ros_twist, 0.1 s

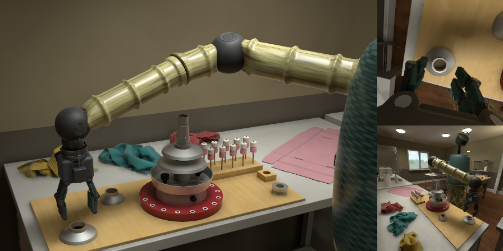R 786 237 92, 0 0 -100, -49 -87 0, 65. Base. Camera -53 1019 715, 51 -79 -33, -84 -55 3

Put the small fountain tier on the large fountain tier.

twist: {linear: {x: 0.005, y: 0.002, z: -0.041}, angular: {x: 0.00, y: 0.01, z: 0.05}}
gripper: {position: 0.065}
cmd_vel: {linear: {x: 0.000, y: 0.000}, angular: {z: 0.00}}
